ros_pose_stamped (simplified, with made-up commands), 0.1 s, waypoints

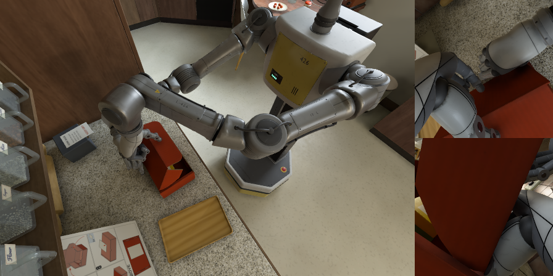R 799 -58 962, 14 51 -85, -3 86 51, 29, tips 13 19 134, 16 83 136, 7 47 80, -11 44 71. L 728 -38 1091, -51 -5 -86, -85 -8 52, 43, tips 12 -10 134, 17 -92 135, 6 -47 81, -11 -43 71. Base. Camera 732 325 1647, -29 -44 -85, -83 55 0
right_pose: {position: {x: 0.7989, y: -0.0578, z: 0.9624}, orientation: {x: 0.006, y: 0.961, z: 0.265, w: 0.072}}
right_gripper: {position: 0.0293}
right_thumb: {thumb_x: 0.0134, thumb_y: 0.0192, thumb_z: 0.1342}
right_index: {index_x: 0.0159, index_y: 0.0827, index_z: 0.1355}
right_middle: {middle_x: 0.0071, middle_y: 0.0465, middle_z: 0.0803}
right_ring: {ring_x: -0.0111, ring_y: 0.0437, ring_z: 0.0709}
left_pose: {position: {x: 0.7281, y: -0.0383, z: 1.0906}, orientation: {x: 0.711, y: -0.650, z: -0.181, w: 0.197}}
left_gripper: {position: 0.0434}
left_thumb: {thumb_x: 0.0119, thumb_y: -0.0097, thumb_z: 0.1340}
left_index: {index_x: 0.0165, index_y: -0.0916, index_z: 0.1352}
left_middle: {middle_x: 0.0062, middle_y: -0.0471, middle_z: 0.0807}
left_ring: {ring_x: -0.0112, ring_y: -0.0432, ring_z: 0.0714}
base: {forward: 0.0000, left: 0.0000, turn_left: 0.000}

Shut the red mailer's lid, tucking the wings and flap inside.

right_pose: {position: {x: 0.7996, y: -0.0578, z: 0.9615}, orientation: {x: 0.002, y: 0.961, z: 0.267, w: 0.072}}
right_gripper: {position: 0.0296}
right_thumb: {thumb_x: 0.0133, thumb_y: 0.0189, thumb_z: 0.1337}
right_index: {index_x: 0.0159, index_y: 0.0826, index_z: 0.1355}
right_middle: {middle_x: 0.0071, middle_y: 0.0466, middle_z: 0.0794}
right_ring: {ring_x: -0.0111, ring_y: 0.0437, ring_z: 0.0705}
left_pose: {position: {x: 0.7143, y: -0.0412, z: 1.0606}, orientation: {x: 0.730, y: -0.663, z: -0.113, w: 0.125}}
left_gripper: {position: 0.0438}
left_thumb: {thumb_x: 0.0114, thumb_y: -0.0101, thumb_z: 0.1340}
left_index: {index_x: 0.0166, index_y: -0.0915, index_z: 0.1352}
left_middle: {middle_x: 0.0071, middle_y: -0.0466, middle_z: 0.0803}
left_ring: {ring_x: -0.0102, ring_y: -0.0432, ring_z: 0.0706}
base: {forward: -0.0002, left: 0.0000, turn_left: 0.000}
